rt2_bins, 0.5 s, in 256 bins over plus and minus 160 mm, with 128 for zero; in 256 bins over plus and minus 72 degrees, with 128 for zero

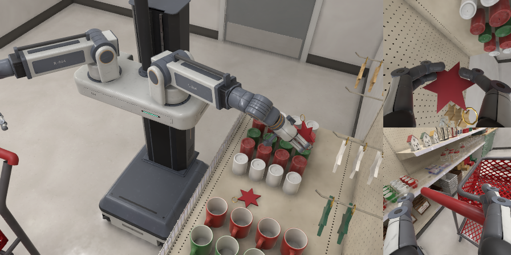R 591 -251 368, 72 63 -29, 63 -77 -13, 126, tips 0 -75 146, 12 74 147, -12 74 147. L 125 711 320, -35 62 -71, -75 -64 -18, 31, tips 0 29 131, 12 -11 128, -12 -26 132. Camera 996 720 1198, -63 -31 -71, -44 90 0

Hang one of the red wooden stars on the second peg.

0 128 128 128 128 128 128 0 128 128 128 128 128 128 128 128 128 119 122 165 118 156 108 222 128 128 128 128 128 128 128 129 127
